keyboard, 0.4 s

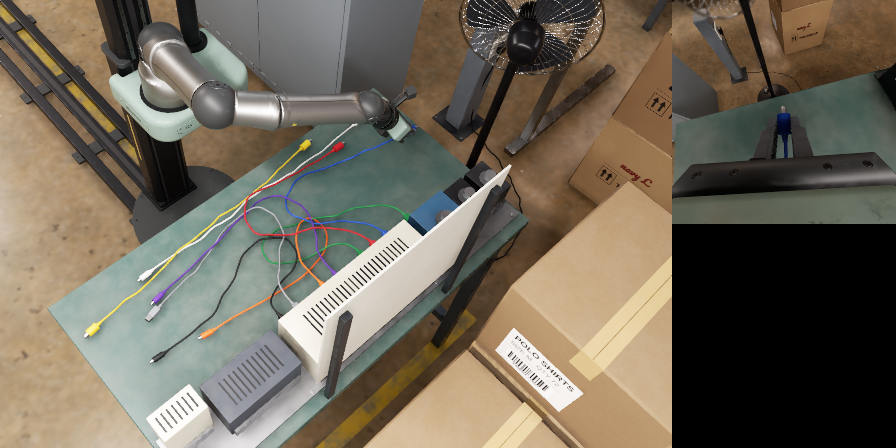R 289 1361 1100, 57 74 35, 53 0 -85, 16. Camera 2336, 6 86 51, 100 -7 0

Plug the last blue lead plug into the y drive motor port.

> d15 r23 s42 e23 x16
